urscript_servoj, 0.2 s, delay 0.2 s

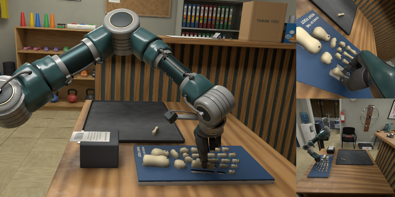R joints 140 47 80 95 -90 -83 -142, 105 -668 48, -2 -14 -99, 99 -14 0, 0, tips 15 35 124, 16 57 126, 6 44 66, -10 41 59, -21 41 53. Torso joints 502. Base. Camera -593 -414 413, 96 -12 -26, -11 -99 6
servoj([2.4372, 0.8222, 1.3955, 1.6561, -1.5709, -1.4427, -2.4768])
rq_move(255)
set_thumb([0.015, 0.035, 0.124])
set_index([0.016, 0.057, 0.126])
set_middle([0.006, 0.044, 0.066])
set_ring([-0.010, 0.041, 0.059])
set_little([-0.021, 0.041, 0.053])
set_torso([0.502])
set_base([0.000, 0.000, 0.0000])

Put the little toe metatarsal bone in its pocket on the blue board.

servoj([2.4518, 0.8368, 1.4182, 1.6582, -1.5721, -1.4101, -2.4903])
rq_move(254)
set_thumb([0.015, 0.042, 0.123])
set_index([0.017, 0.050, 0.124])
set_base([0.000, 0.000, -0.0002])
